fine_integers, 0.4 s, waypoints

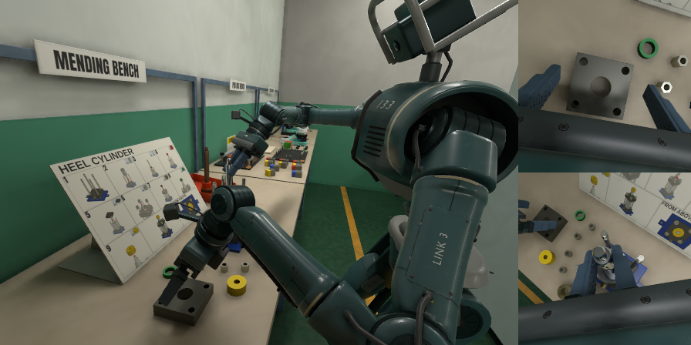R 490 32 220, 45 48 -76, 73 -69 0, 21. L 489 299 69, 50 -1 -87, 0 -100 0, 107. Base. Camera 255 674 430, 22 -93 -30, -97 -24 5
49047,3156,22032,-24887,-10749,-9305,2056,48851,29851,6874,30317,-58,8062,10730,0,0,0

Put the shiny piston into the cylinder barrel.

49061,3175,22035,-24898,-10754,-9291,4356,48804,29836,6863,30314,-58,8067,10730,-9,5,0
